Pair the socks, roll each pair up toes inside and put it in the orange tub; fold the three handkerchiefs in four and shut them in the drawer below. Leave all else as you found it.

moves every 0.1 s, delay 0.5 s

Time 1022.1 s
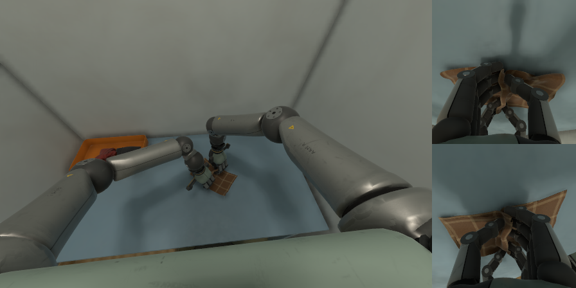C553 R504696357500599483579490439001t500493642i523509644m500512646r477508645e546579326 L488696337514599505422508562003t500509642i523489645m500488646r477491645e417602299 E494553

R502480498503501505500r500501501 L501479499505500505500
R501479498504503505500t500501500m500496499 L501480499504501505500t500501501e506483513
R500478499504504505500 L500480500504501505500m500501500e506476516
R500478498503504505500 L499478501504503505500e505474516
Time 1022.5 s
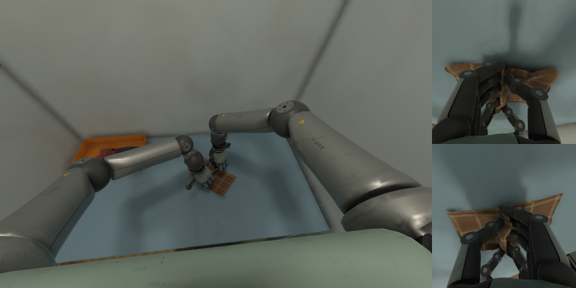C553 R504693356497599485579493440001t500493642i523507644m500512646r477507645e552576327 L488693337513599507422506562000t500507642i523492645m500490646r477492645e416601298 E494553

R500478498503505505500 L498478501503504505500t500499500e505476514
R500480498503506504500 L497480501503504504500i500501500m500502499e504475513
R499483499503507504500i500499500 L496483502503505504500e503475511
R499488499503507503500 L495488503503506503500e501481507
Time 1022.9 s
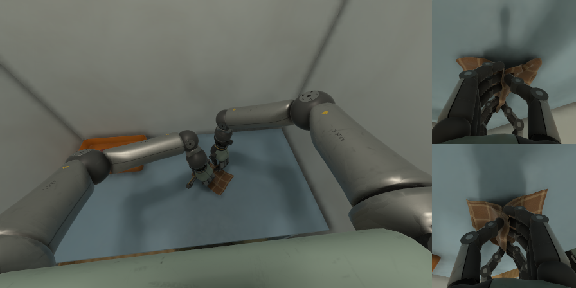C553 R504683356488599492578504437002t500492643i523508645m500511646r477509646e564570329 L488683337505599514422495562001t500509643i523491646m500490646r477492645e417596302 E494553

R498491499503509502500 L494491504503508502500t500499500e497486504
R497493499502510501500 L493492504502509502500
R496493499502510501500 L492493505502509501500r500501500
R496493499502510501500 L490494506502509501500
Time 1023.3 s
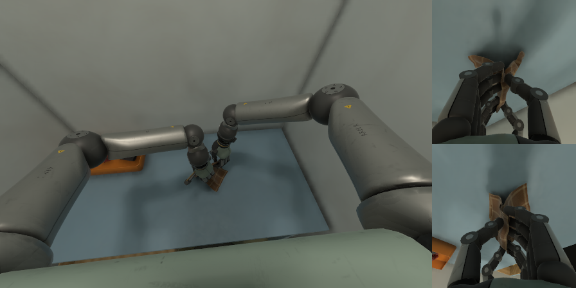C553 R504674356481598498572512432001t500491643i523509645m500510646r477509646e574565329 L487674338500598520426487566001t500509643i523491646m500490646r477491645e418585309 E494553

R496494499502510501500 L490494506502510501500
R495495500502510501500 L490494507502510501500m500502500
R494495501502511501500 L489495508502510501500
R493495500502511501500 L490495508502510501500t500498500
